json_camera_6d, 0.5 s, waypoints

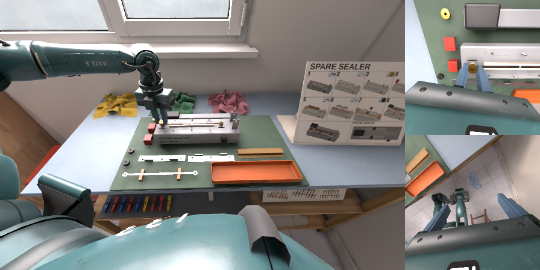R 419 19 169, -1 71 71, 95 22 -21, 110. L -152 -53 535, 0 70 71, 98 13 -14, 20. Base. Head 18 45. Camera 438, 0 -71 -71
{"right": {"position": [0.419, 0.019, 0.169], "rotation": [0.307, -0.672, 0.674, 0.952, 0.221, -0.213], "gripper": 0.110}, "left": {"position": [-0.152, -0.053, 0.535], "rotation": [0.192, -0.700, 0.688, 0.981, 0.133, -0.138], "gripper": 0.020}, "base": [0.000, 0.000, 0.000], "head": [0.313, 0.784]}

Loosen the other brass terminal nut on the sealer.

{"right": {"position": [0.419, 0.019, 0.169], "rotation": [0.307, -0.672, 0.674, 0.952, 0.222, -0.213], "gripper": 0.110}, "left": {"position": [-0.152, -0.053, 0.535], "rotation": [-0.679, -0.524, 0.515, 0.734, -0.485, 0.475], "gripper": 0.000}, "base": [0.000, 0.000, 0.000], "head": [0.312, 0.783]}
